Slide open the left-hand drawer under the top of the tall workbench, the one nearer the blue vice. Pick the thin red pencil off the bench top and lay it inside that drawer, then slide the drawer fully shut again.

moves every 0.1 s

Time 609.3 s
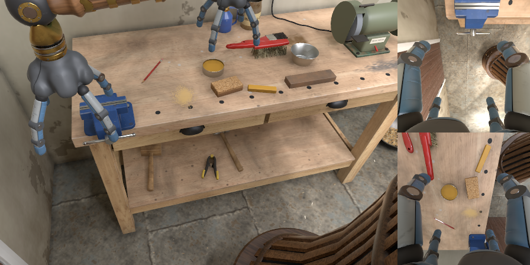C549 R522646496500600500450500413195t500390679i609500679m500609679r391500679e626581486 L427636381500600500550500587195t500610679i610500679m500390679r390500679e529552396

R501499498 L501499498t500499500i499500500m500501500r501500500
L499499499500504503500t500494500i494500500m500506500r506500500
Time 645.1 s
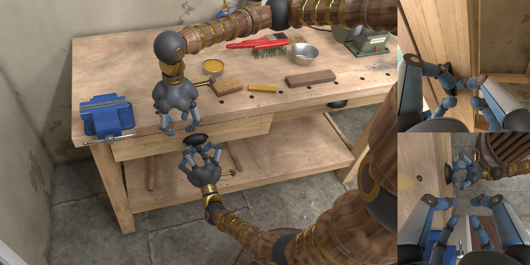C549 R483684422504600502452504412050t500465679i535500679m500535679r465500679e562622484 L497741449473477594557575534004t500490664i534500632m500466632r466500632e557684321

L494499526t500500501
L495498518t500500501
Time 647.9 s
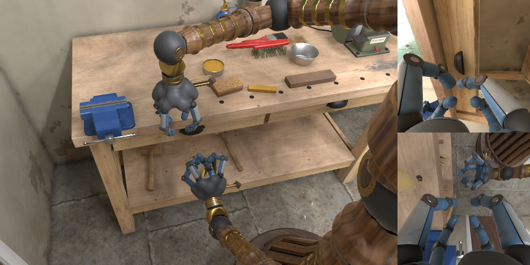C549 R483684422504600502452503412050t500465679i535500679m500535679r465500679e562622484 L501741434473479594557575533005t500491665i534500632m500466632r466500632e556686299

hold
hold
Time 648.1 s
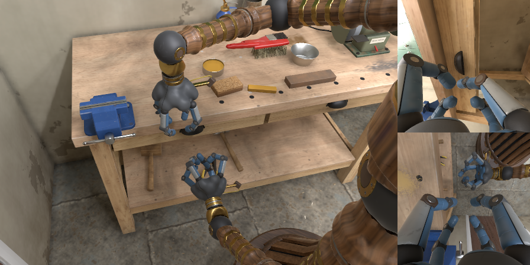C549 R483684422504600502452503412050t500465679i535500679m500535679r465500679e562622484 L501741434473479594557575533005t500491665i534500632m500466632r466500632e556686299

done
